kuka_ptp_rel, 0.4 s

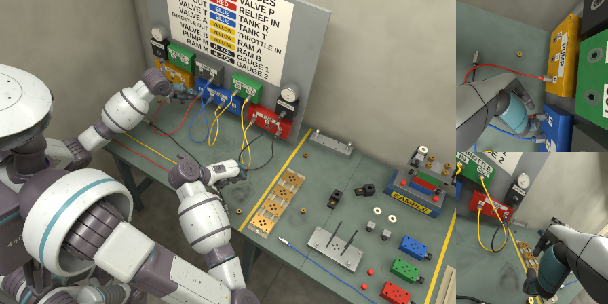R joints 32 49 -38 139 -13 -106 80, 542 -295 928, 28 -22 -94, 74 -57 35, 19, tips 25 31 133, 25 85 135, 9 54 93. L joints 46 13 -19 100 15 -90 150, 822 124 908, 72 -53 -45, 11 -56 82, 13, tips 22 -34 153, 24 -78 155, 9 -56 81. Torso joints 501. Base. Camera -68 -651 2067, 50 32 -80, 56 -83 2

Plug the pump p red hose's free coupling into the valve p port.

R: PTP_REL {A1 0.07, A2 -0.09, A3 -0.09, A4 0.02, A5 -0.09, A6 -0.12, A7 -0.07}
R: GRIP(19.1)
L: PTP_REL {A1 -5.89, A2 -0.65, A3 -1.35, A4 6.22, A5 -12.24, A6 7.23, A7 8.89}
L: GRIP(15.7)
L: SET_thumb({thumb_x 0.5, thumb_y -1.9, thumb_z 0.0})
L: SET_index({index_x -0.2, index_y 2.0, index_z -0.1})
L: SET_middle({middle_x 0.0, middle_y 2.8, middle_z 7.5})
